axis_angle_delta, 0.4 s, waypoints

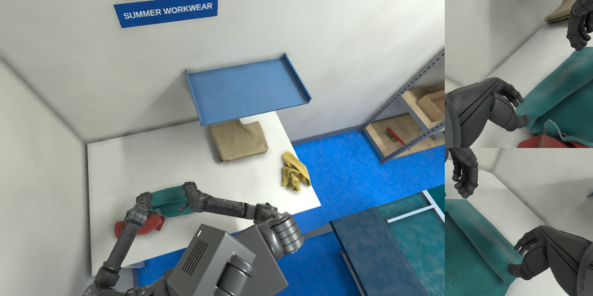R 446 -19 69, 8 7 -99, 100 -3 8, 27, tips 13 20 104, 18 59 105, 3 59 105, -11 59 103, -23 61 92. L 479 157 70, 3 -8 -100, -96 26 -4, 25, tips 13 -21 104, 18 -59 105, 3 -59 105, -11 -59 102, -23 -60 91. Base. Camera 88 32 1214, 39 -25 -88, -45 -89 6

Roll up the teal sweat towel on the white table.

right position: 0.4 1.4 3.7; rotation: 0.16 -0.49 0.86 6.5; gripper: 2.7; thumb: 0.0 0.0 0.0; index: 0.0 0.1 -0.1; middle: 0.0 0.0 0.0; ring: 0.0 0.0 0.0; little: 0.0 0.0 0.0
left position: 0.1 1.8 3.6; rotation: -0.14 -0.84 -0.52 1.5; gripper: 2.6; thumb: 0.0 0.1 0.0; index: 0.0 -0.1 0.0; middle: 0.0 0.0 0.0; ring: 0.0 0.0 0.0; little: 0.0 0.0 0.0
base: 0.0 0.0 0.0
